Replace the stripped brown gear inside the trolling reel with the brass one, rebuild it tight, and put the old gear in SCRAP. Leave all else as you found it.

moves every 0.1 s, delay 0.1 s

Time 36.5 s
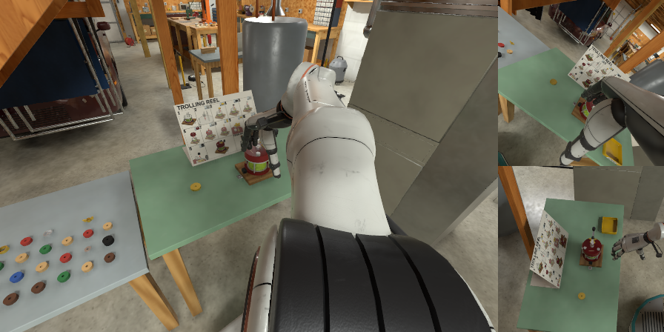C540 R509603383500600500445500583136t521485675i530648677m506649678r482650673l460647646e512535256

hold
R500497500
R500490500e500491500
R500482500e500482500
R500479500e500478500
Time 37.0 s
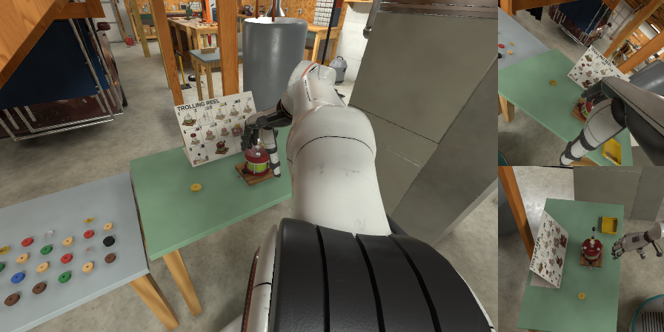C540 R509602383500600500445500583136t521485675i530648677m506649678r482650673l460647646e512537256

R500482499e500480500
R500489499e500486500
hold
hold
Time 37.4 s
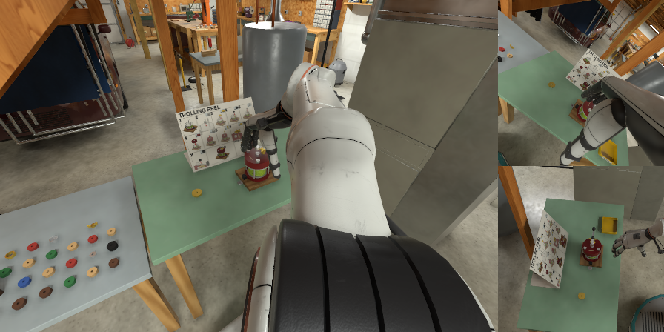C540 R509604383500600500445500583136t521485675i530648677m506649678r482650673l460647646e512536256

hold
hold
R500499500
B501498500
B504491500
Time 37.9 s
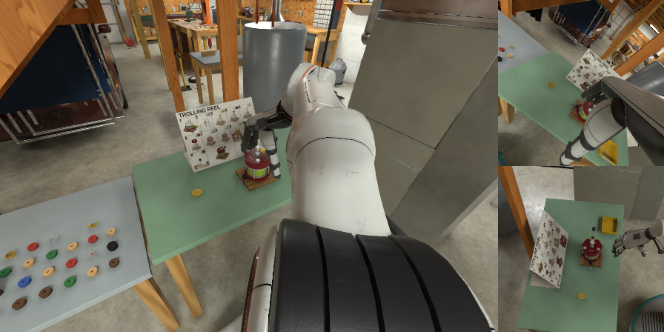C540 R509603383500600500445500583136t521485675i530648677m506649678r482650673l460647646e512535256

B509480500
B514468500
B519459500
B522451501
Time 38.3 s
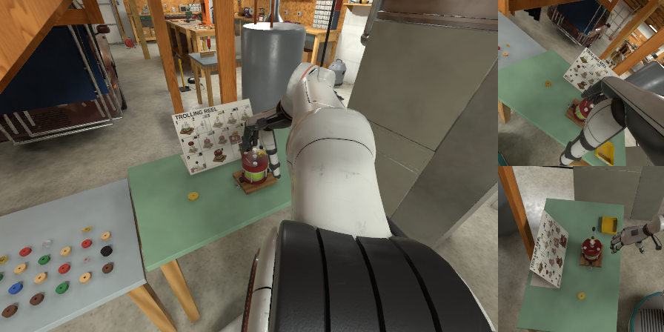C540 R509603383501600500445500583136t521484675i530648677m506649678r482650673l460647646e513535256

B524447501
B525443500
B526442500
B526443500
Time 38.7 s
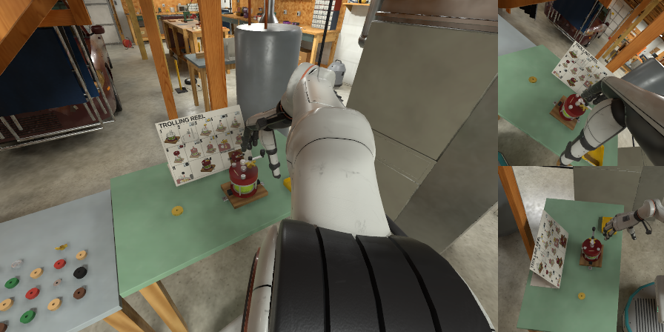C540 R509603383500600500445500583136t521484675i530648677m506649678r482650673l460647646e512535256

B523448500
B520454501
B517463501
B513472500
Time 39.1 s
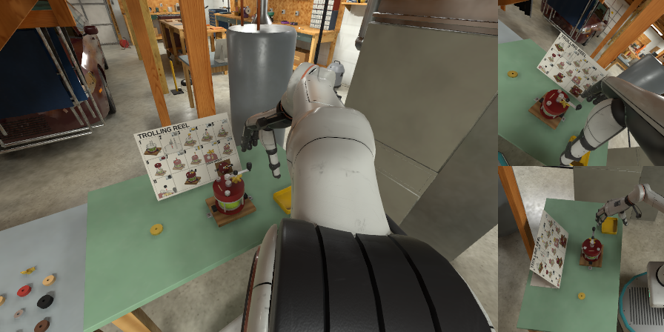C540 R509604383500600500445500583136t521484675i530648677m506649678r482650673l460647646e512535255

B508483500
hold
hold
hold
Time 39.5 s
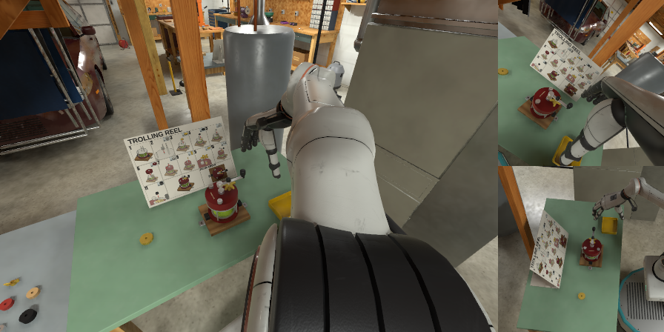C540 R509603383500600500445500583136t521484675i530648677m506649678r482650673l460647646e512535255

hold
hold
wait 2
Ri499500500m500497500
Ri497500500m500473498r500485502l500497502
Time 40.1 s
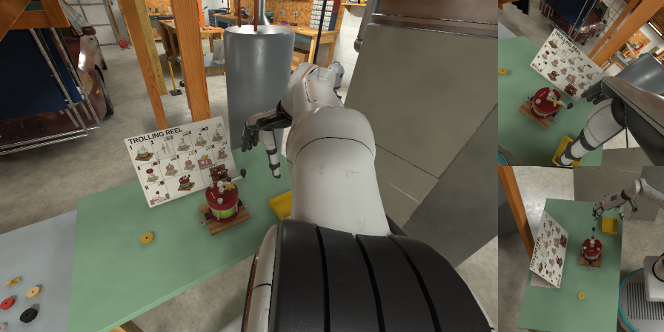C540 R509603383500600500445500583136t521484675i530648677m506649678r482650673l460647646e512535256

Ri494500500m501438479r501441491l502469509
Ri493500499m502425446r502417458l509424494
Rm503448440r503433425l510416454
Rm502479460r502472437l506449436
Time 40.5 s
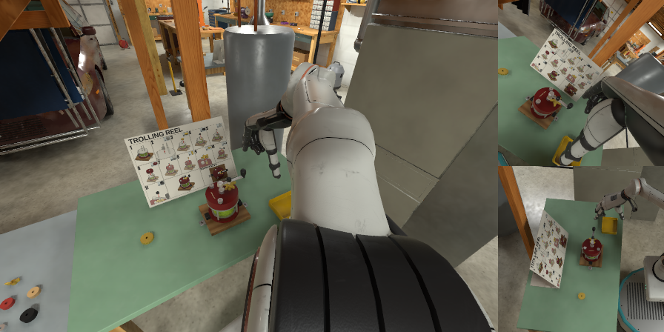C540 R509603383500600500445500583109t521484675i524647677m507582652r483585659l464605654e512535256

Rm501496485r501496469l501488453
Rm500499491r501500493l500501483
Ri500501500r501500497l501501493
R496503501500502500500t500506501i500496500r500500498l501501495
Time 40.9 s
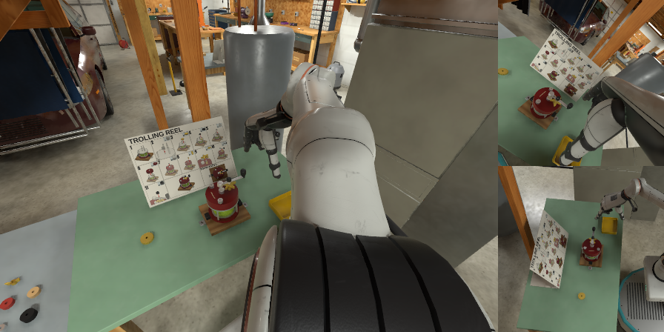C540 R509603383500600500445500583097t521484675i522643678m509562610r486557596l469554589e512535256

R490508503500506500500t500511501i500490500
R484512504500509500500t500514501i500488500
R481514505500510500500t500513500i500489500
R483513505501511500500t500512500i500488500
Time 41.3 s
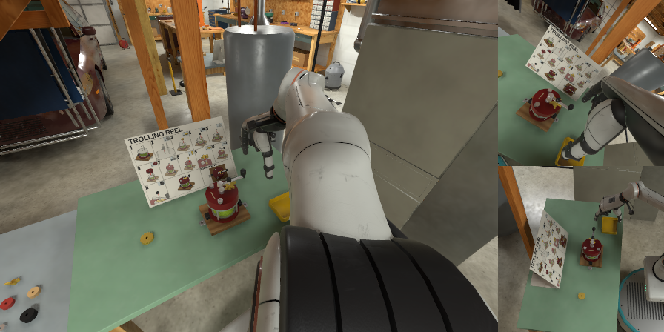C540 R505606384500600499452501588080t522496677i522633678m509562606r486557594l470555585e513536255

R487510503501512500500t500512500i500488500
R491506502502512500500t500512500i500489500
R493505502502512500500t500511500i500488493
R494504501501512500500t500509498i500488487
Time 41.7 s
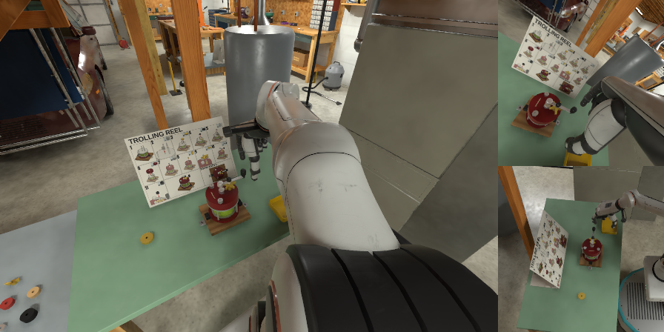C540 R499611386500600500468500595057t522512677i522618678m509562606r486557594l470555585e515536253

R495504501501512500500t500509493i501489480
R496503501501511500500t500510485i502490486
R496503501500511500500t500507486i502490493
R496503501500512500500t500504491i501490499
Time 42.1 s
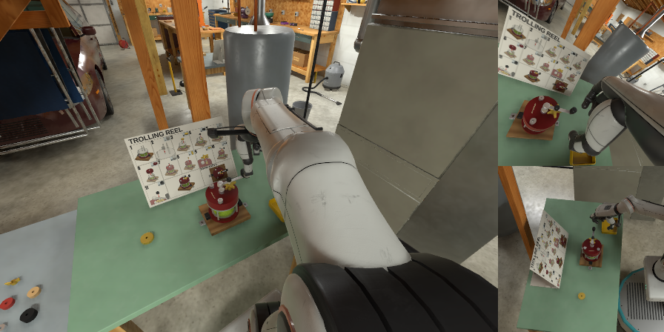C540 R496613386500600501486499599034t522526669i523600658m509562606r486557594l470555585e517536251

R496503501501512500500t502507492i501494500
R496503501500512499500t502511494i501495500
R496503501500513499500t502510496
R496503501500514500500t501507499i500497500
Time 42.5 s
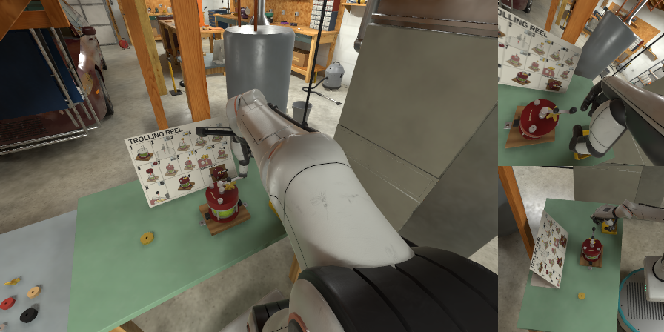C540 R494614387500600501504499600020t524535656i525591657m509561606r486557594l470555585e519536252

R497503501500514500500
R496503501500515499500
R495503501500516499500t500502500
R495503502501518499500
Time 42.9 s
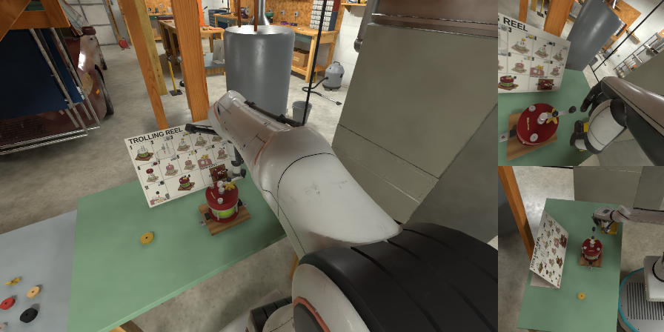C540 R493616387500600501526499596012t524542655i525589657m509561606r486557594l470555585e521536255

R495503502500521500500t500502500
R495504502500523500500t500502499i500496498m500500498r500500499l500500499
R495504501500524499500t500501500i500499500m500501500r501500500l501500500
R494504501500524499500r500500501
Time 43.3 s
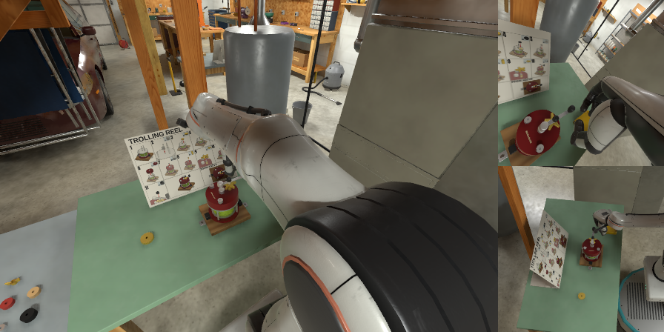C540 R490617388500600503555498584009t525544655i525588657m509561605r486557594l470555584e519534263

R494504501499523499500i500501500r500500501
R495504501499524499500
R496504502499524500500
R496504501499523500500
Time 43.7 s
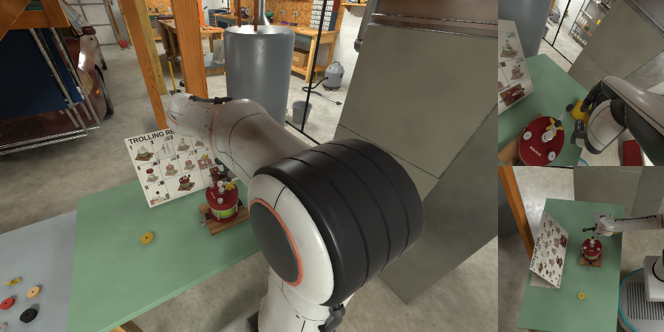C540 R488619389502600503581496558009t525545655i525589657m509562605r486557594l470555585e514534275

R495504501498523499500
R495504501498524499500
R495504501499523500500
R495504501499524500500
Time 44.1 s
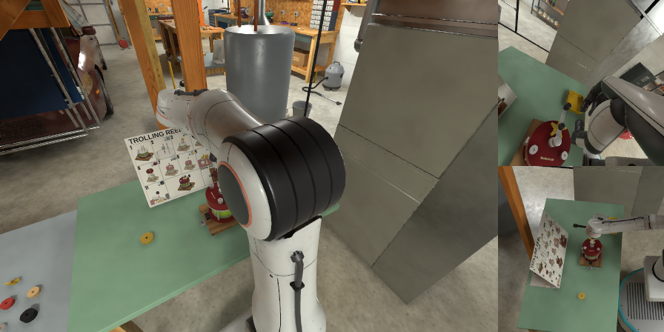C540 R486620389504600502597496525009t525545655i525589657m509562605r486557594l470555585e506536288

R496504501499525500500
R496505501499524500500
R496504501499524500500
R495504501498524500500
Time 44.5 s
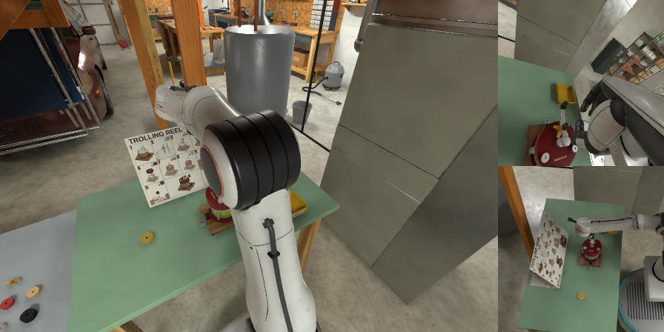C540 R484622390505600501599495488009t525545655i525589657m509562605r486557594l470555585e499540300

R495504502498524501500
R496504502499521501500
R497503501499518500500
R499501500499512500500
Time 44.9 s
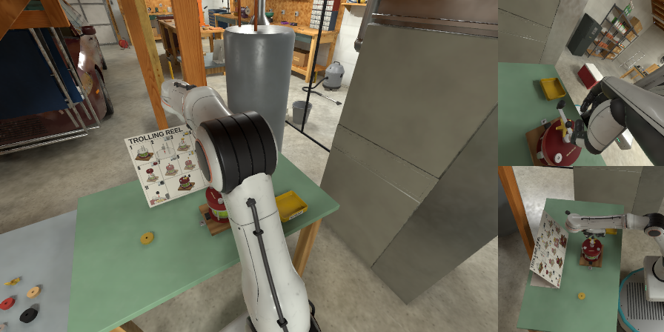C540 R482624391505600498589495454009t525545655i525589657m509562605r486557594l470555585e495546311

hold
hold
R500500499
R500500499
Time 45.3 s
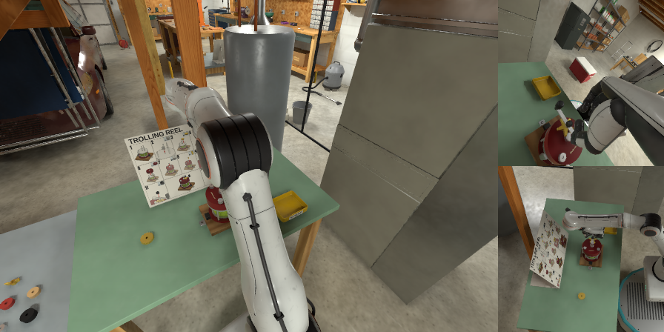C540 R482624391505600497583494445009t525545655i525589657m509562605r486557594l470555585e494548314

R500503500
R500508501
R500513501
R500515500
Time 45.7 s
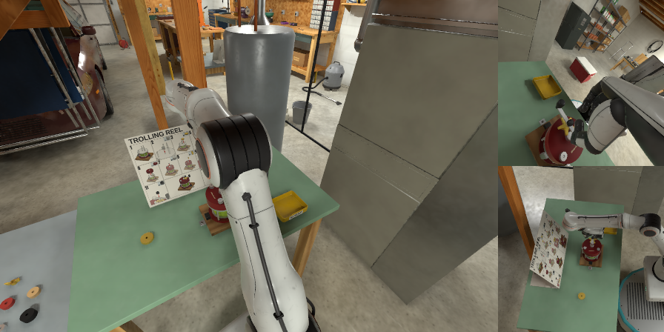C540 R481626391505600497583494445009t525545655i525589656m509562605r486557594l470555585e494548315

R500515500
R501513499
R501510499
R501508499
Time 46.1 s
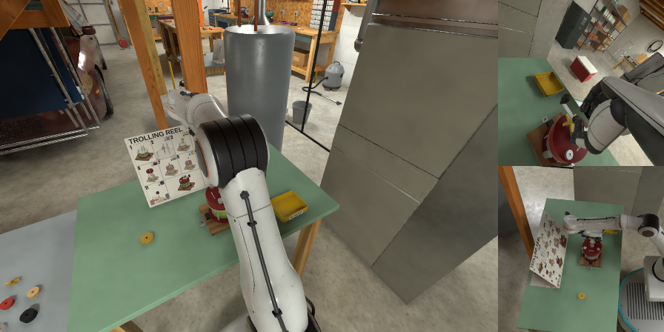C540 R481633391505600497583494445009t525545655i525589656m509562605r486557594l470555585e493549316

hold
R501501499
hold
hold
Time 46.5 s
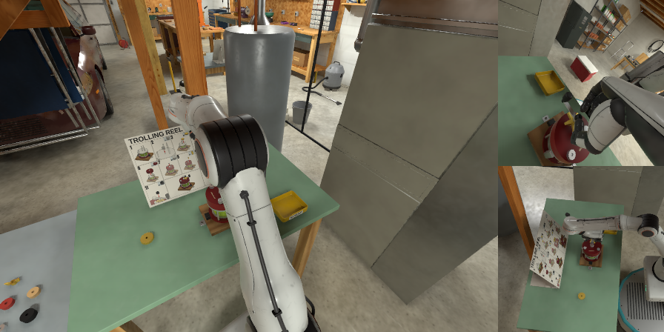C540 R481636391505600497583494445009t525545655i525589657m509562605r486557594l470555585e493549317

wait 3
R501498499
hold
hold
Rt500501500
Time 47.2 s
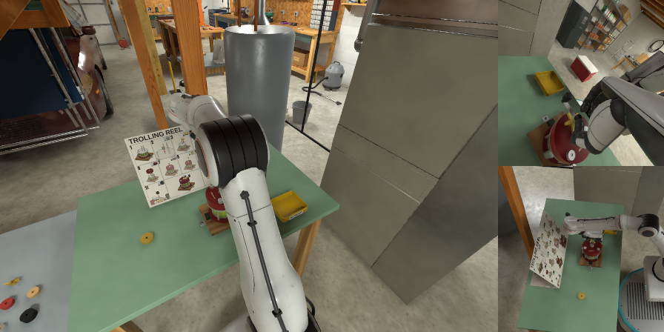C540 R481635391505600497583494445009t525545655i525589657m509562605r486557594l470555585e493549316

R500500499t500505500i500495500
R500501499
Rt500504500i501495500
Rt500503500i501495500
Rt500498500i501495500
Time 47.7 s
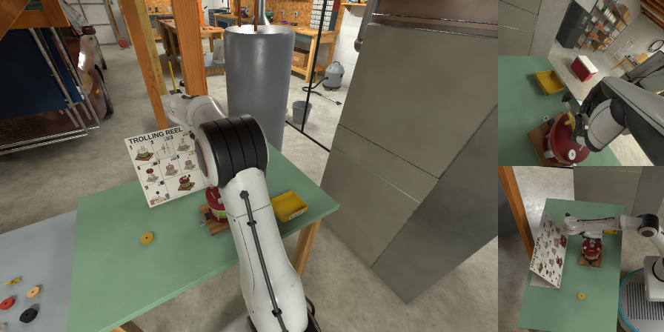C540 R481636391505600497583494445002t525549655i526584657m509562605r486557594l470555585e493549317

Ri500495500
Ri500495500
Rt500505498i500497498m500500499r500500498l500500499
R500500500500499501500m500500497r500501497l500500497
Rt500506499i501496498m500500496r500500496
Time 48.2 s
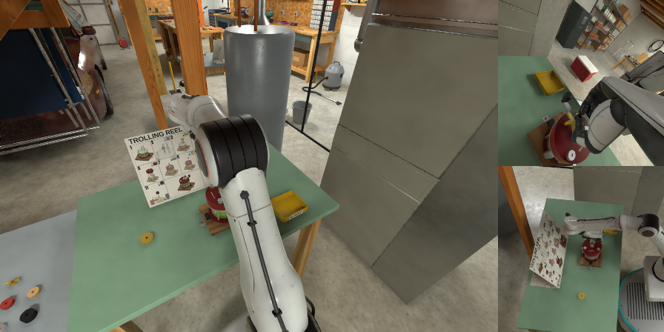C540 R481636391505600497583494445001t525548655i526579657m509562605r486557594l470555584e493549317

Rt500505499i501494498m500500496r500501497l500501497
R501500499500498500500t500505498i501493497m500500497r500501497
R501500499500485500500t500506497m500500497r499501497l500501498
R502500499500470499500t501507497m500500497l500500498
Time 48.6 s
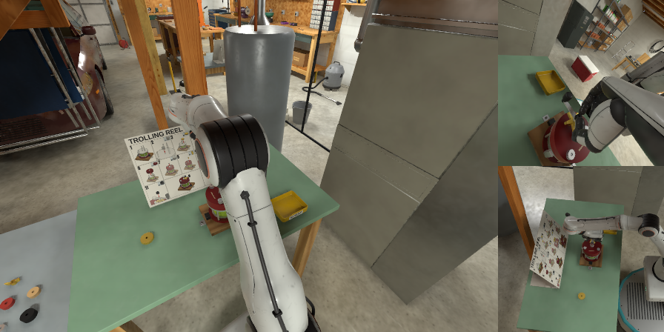C540 R481636391504600497585495447000t524550655i526580657m509562600r486558589l470556581e493549316

R502500499500457499500i501492496r500500498
R502500499500450499500
R502500499501448499500t501509497i502491496m500500498r500501498l501501498
R502500499501449500500
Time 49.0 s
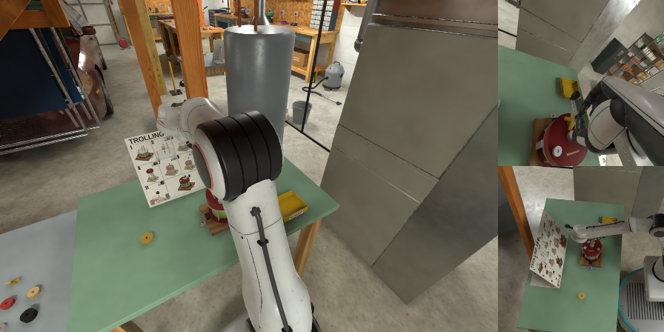C540 R482636392506600499600494503001t524549655i526580657m509562598r486558587l469556579e497541302

R502501500501452500500t501510496i502490495m500500498r500501498
R502501500501454500500
R502501500500457500500t502511495i502489494m500500498r500501498l500500499
R501501499500460501500
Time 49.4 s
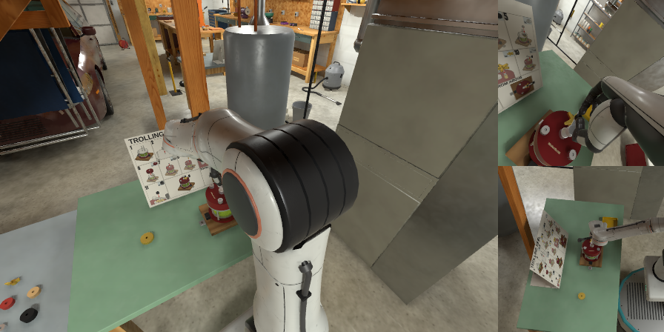C540 R482635393505600504571494570000t524550655i526580657m509562595r486559585l470558577e510535281

R501501499501468501500t502512494i502488493m500500498r499501498l500500498
R501501499501483501500
Rt502513494i503486493m500501498r500500498l501501499
hold
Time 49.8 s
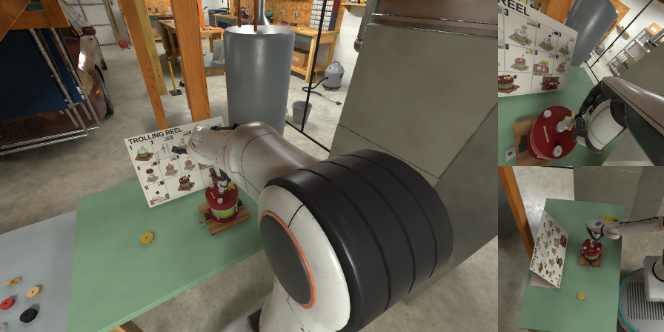C540 R482635393502600505532495594000t524550655i526581657m509562593r485560583l469558575e516534270

Rt502514493i503485492r500501499l501501499
Rt501510496i501490495l500500499
R500500499t501502499i500497499r499500500l500499500
R500499499500504500500t501499500i500501500r500499501
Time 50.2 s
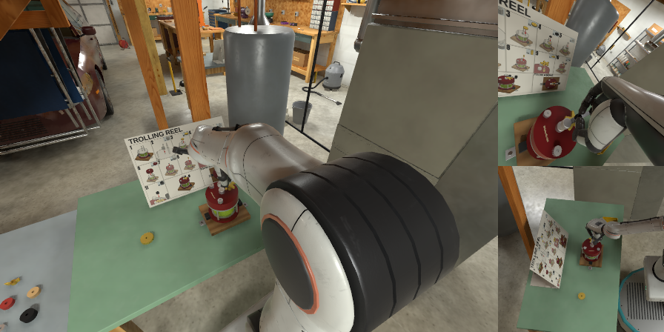C540 R482635393502600505532494594001t524550655i527581657m509563592r486560582l469559574e517534269

R500496498500516500500t501498500i500502500l500500501
R500493498500528499500t500497500i500502500
R499492499500536499500t500496500i500503500
R499492500500541499500i499505500m500499506r500498504l501498503
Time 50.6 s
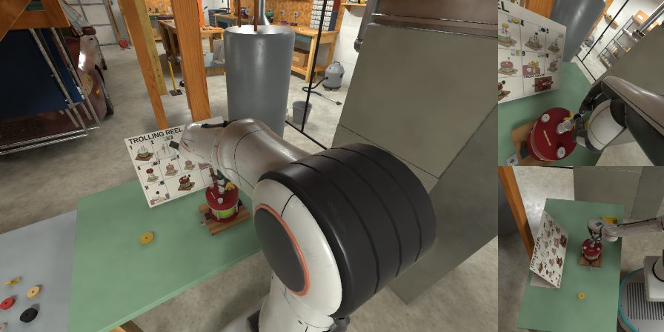C540 R482634392503600505553494585003t525548655i526583657m509563592r486559583l469558575e514534273

R499495500500544499500t500499500i499504499m500500508r500498506l501498504
R498499500499547499500i499502499m500500509r500500505l501499503
R499501500498549500500m500499507r500501505l501500502
R499501500498552500500m500499505r500500503l500500502
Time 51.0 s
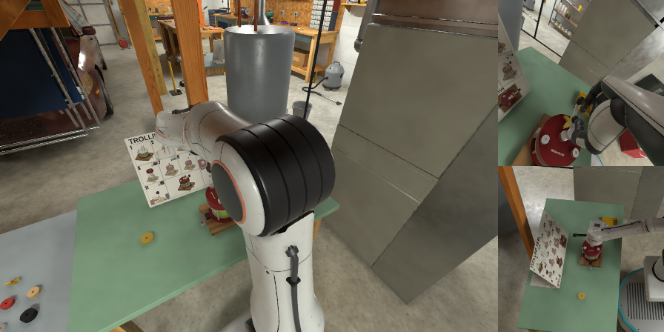C540 R482631392505600504594494535008t525546655i525587657m509563600r486558588l469556579e503537290

R499501500498553501500r500500503l500500502
R499501500499553501500r500500502l500500502
R500501500499553501500m499500501r500499502l501500502
R500501501499553501500r500499502l501500502
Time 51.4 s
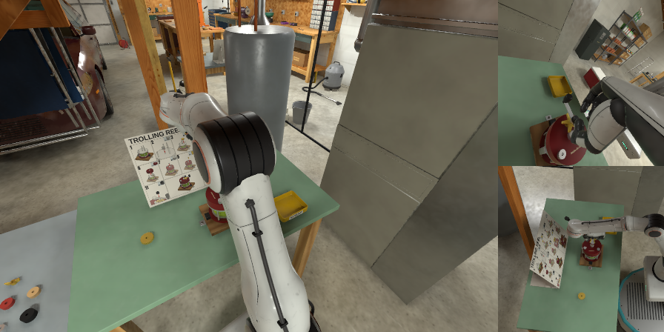C540 R481632391505600499590495457007t525546655i525587656m509562605r486558592l469556581e494546312

R500501501500553501500m500500501l501500502
R500502501500552501500
R500504500500547502500l500499501
R501506500500540502500
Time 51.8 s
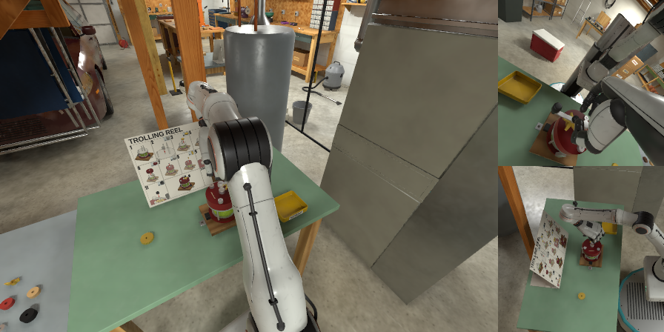C540 R481632391503600497533496406007t525546655i525587656m509562605r486557594l470556584e497555326

R501506500500534502500
R501505500500529502500t500502500i500498500
R501502500500519502500t500505500i500495500
R501500499
